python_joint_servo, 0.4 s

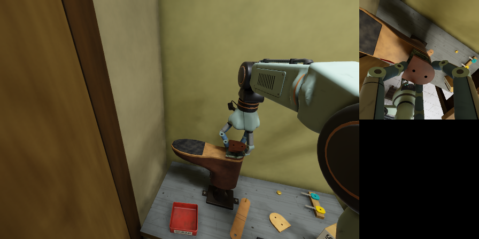R joints 10 11 77 2 80 105, 484 -79 306, 2 1 -100, -43 -90 -2, 55, tips 0 -35 146, 32 19 146, -30 17 147. Torso joints 216. Base. Head -9 29. Camera 67 196 668, 86 -14 -49, -16 -99 0
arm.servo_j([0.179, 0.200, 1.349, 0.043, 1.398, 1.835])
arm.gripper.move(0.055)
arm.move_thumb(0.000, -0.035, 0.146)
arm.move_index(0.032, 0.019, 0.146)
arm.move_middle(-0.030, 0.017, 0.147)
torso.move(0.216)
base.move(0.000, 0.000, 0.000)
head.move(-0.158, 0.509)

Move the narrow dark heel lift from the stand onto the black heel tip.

arm.servo_j([0.281, -0.159, 1.874, 0.091, 0.904, 1.712])
arm.gripper.move(0.040)
arm.move_thumb(0.000, -0.024, 0.144)
arm.move_index(0.020, 0.012, 0.143)
arm.move_middle(-0.019, 0.011, 0.143)
